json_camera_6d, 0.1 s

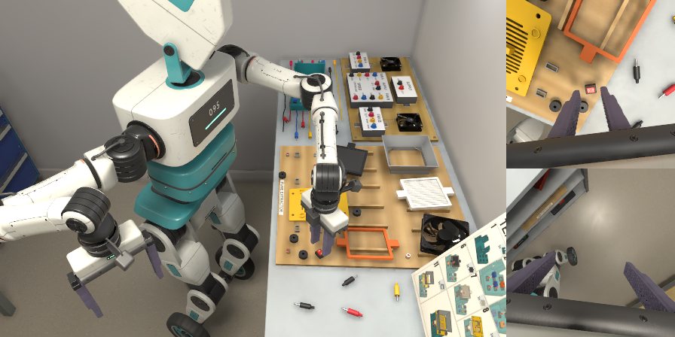R -260 255 863, 6 72 69, -79 46 -40, 128. L 183 206 1115, 6 72 69, 52 57 -63, 38. Base. Camera 993, -6 -72 -69
{"right": {"position": [-0.260, 0.255, 0.863], "rotation": [0.607, 0.524, -0.597, -0.792, 0.457, -0.404], "gripper": 0.128}, "left": {"position": [0.183, 0.206, 1.115], "rotation": [0.850, -0.400, 0.342, 0.523, 0.569, -0.634], "gripper": 0.038}, "base": [0.000, 0.000, 0.000]}

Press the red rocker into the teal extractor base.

{"right": {"position": [-0.260, 0.255, 0.863], "rotation": [0.607, 0.524, -0.597, -0.792, 0.458, -0.404], "gripper": 0.128}, "left": {"position": [0.183, 0.207, 1.115], "rotation": [0.849, -0.402, 0.343, 0.525, 0.563, -0.638], "gripper": 0.038}, "base": [0.000, 0.000, 0.000]}
